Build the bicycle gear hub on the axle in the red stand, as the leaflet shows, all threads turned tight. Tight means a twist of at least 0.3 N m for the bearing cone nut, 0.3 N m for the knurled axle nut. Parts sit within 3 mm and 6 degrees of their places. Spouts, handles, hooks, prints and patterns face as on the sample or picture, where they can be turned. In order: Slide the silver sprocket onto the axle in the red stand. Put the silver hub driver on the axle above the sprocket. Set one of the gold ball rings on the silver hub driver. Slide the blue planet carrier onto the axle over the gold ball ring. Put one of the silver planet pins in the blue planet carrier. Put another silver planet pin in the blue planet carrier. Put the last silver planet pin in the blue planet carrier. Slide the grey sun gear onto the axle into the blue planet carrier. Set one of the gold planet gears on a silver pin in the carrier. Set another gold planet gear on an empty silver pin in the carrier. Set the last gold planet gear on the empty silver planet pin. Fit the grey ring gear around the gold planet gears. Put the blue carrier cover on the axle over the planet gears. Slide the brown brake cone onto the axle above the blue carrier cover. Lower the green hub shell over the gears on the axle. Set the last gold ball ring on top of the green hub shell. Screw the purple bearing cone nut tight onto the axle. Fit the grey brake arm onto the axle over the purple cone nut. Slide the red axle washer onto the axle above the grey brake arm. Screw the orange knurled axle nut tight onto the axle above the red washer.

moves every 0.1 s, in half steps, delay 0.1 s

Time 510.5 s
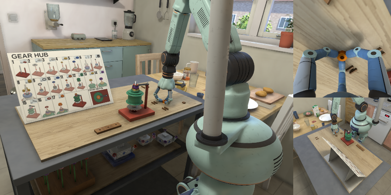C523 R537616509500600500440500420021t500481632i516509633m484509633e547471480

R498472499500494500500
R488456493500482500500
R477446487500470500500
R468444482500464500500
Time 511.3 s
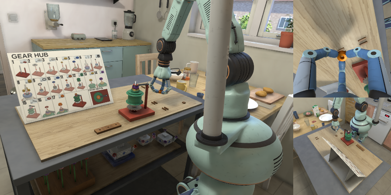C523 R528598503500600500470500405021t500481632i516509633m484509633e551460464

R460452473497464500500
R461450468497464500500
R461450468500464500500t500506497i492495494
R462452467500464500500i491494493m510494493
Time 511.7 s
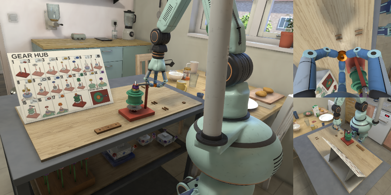C523 R519587497500600500497500400021t500481632i516509633m484509633e553456455

R464456465499464502500i492495494
R463458463499464502500
R462458458500462500500
R463462454500464500500
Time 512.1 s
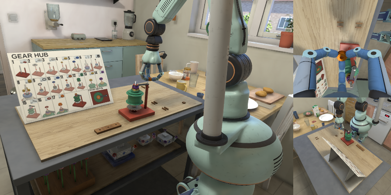C523 R511577490500600500525500403021t500480633i516509632m484509633e556452448

R465468451500464500500
R465474448499464502500
R466482444497462500500
R467492442498464499500t500507496i491494494m511494493
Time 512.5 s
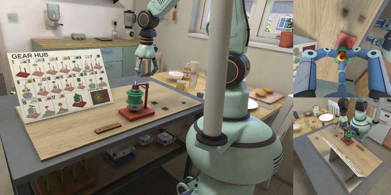C523 R503570479500600501550501414021t500480633i516509632m484509633e559451442

R468500441500466500500m510494493
R477504453499474502500t500506496i492495494
R485506467499480502500t500507496i491494494
R493506487t500506496i492495494
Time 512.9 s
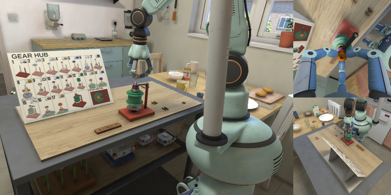C523 R497569467500600500570500429021t500480633i516509632m484509633e558450440

hold
R500500500
hold
hold
hold
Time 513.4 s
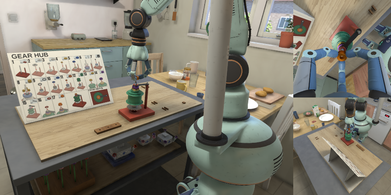C523 R496570465500600500573500432021t500480633i516509632m484508633e558451440

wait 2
R502502501
R502506501
R502508501
R500508500
R500512500
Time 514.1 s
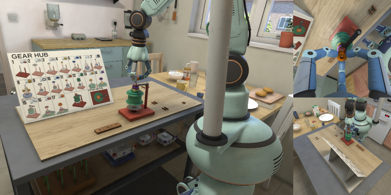C523 R496571465500600500573500432021t500480633i516509632m484508633e557451441

R500514500
R499510502
Rt500508496i491494494m511494493
Rt500507497i492495495m510495494
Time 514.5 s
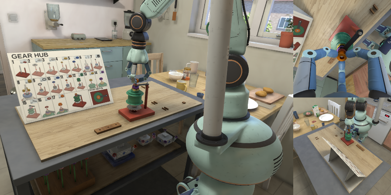C523 R496574465500600500573500432021t500480633i516509632m484508633e556451442

Rt500508496i491494494m511494493
Rt500507496i492494494m510494493
R502504501t500508495i491493493m511493492
R502508501t500509495i489492492m513492491
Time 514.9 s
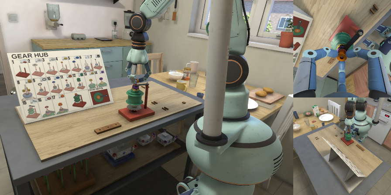C523 R496574465500600500573500432021t500480633i516509632m484509633e556451442

R500510500t500509494
R500510500
R502506501m513492490
hold
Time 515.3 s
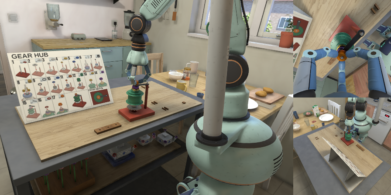C523 R496575465500600500573500432021t500480633i516509632m484509633e555452442

hold
R502504501498544499500
R502504501498588499500
R502504501498606499500
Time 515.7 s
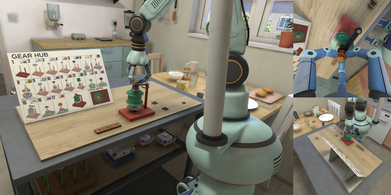C523 R496575465500600500556500417021t500480633i516509632m484508633e555452442

R502504501498608499500
R502504501498608499500
R502504501500608500500
R502504501500606500500
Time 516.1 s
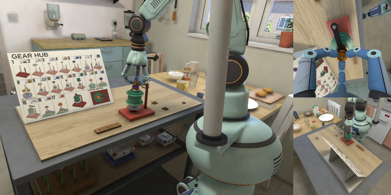C523 R496575465500600500480500402021t500480632i516509632m484509633e554452442

R502504501497610500500
R500504500497608500500
R500504500498606499500
R500502500498608499500
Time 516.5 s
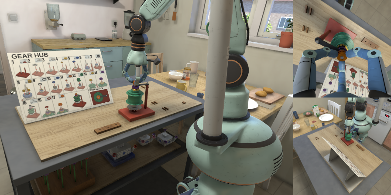C523 R496575465500600500416500446021t500480632i517509632m484509633e554452442

R500502500500610500500
R500502500499608502500
R500502500499606502500
R500502500497608500500
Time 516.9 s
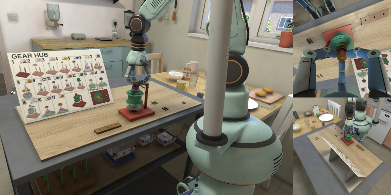C523 R496575466500600500403500525021t500480632i517509632m484508633e554452442

R500502500497606500500
R500502500500606500500
R500502500500608500500
R500502500500608500500
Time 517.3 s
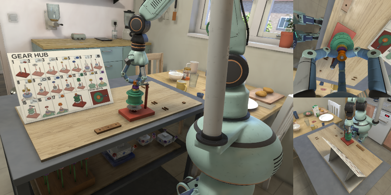C523 R496575466500600500450500587021t500480632i517509632m484508633e554452442

R500502500499606502500
R500502500499606502500
R500502500500606500500
R500502500500608500500
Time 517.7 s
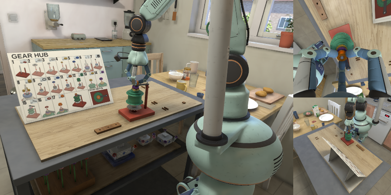C523 R496575465500600500528500596021t500480632i517508632m484508633e554452442

R500502500500606500500
R499502502500608500500
R499502502500608500500
R499502502499608502500
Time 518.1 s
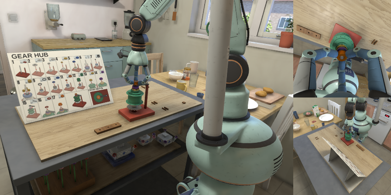C523 R496575465500600500589500546021t500480632i517509632m484508633e554452442

R499502502499598502500
R500502503500562500500
hold
R500502503500504500500
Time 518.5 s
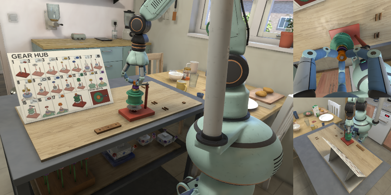C523 R496576465500600500599500490021t500480632i516509632m484508633e554452442

hold
Rt500507496i491495494m510494493
Rt500502499i497498498m504498498
Rt500499500i501500500m499500500
Rt500496500i503502500m497502500
Rt500495500i504502500m496502500
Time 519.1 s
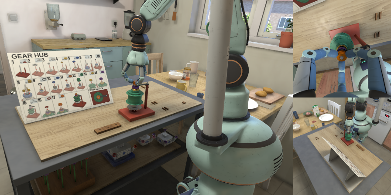C523 R496576465500600500599500489022t500480632i516509632m483508633e554452442

R500500500t500497500m497502500
Rm497502500
Ri501501500m499502500
hold
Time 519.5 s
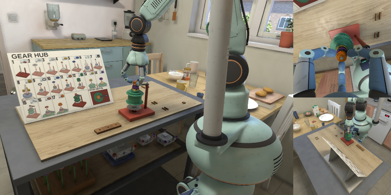C523 R496576465500600500599500489030t500476632i520511632m479511633e554452442

hold
hold
R500500500500454500500
R500500500501408498500
R500500500501392498500
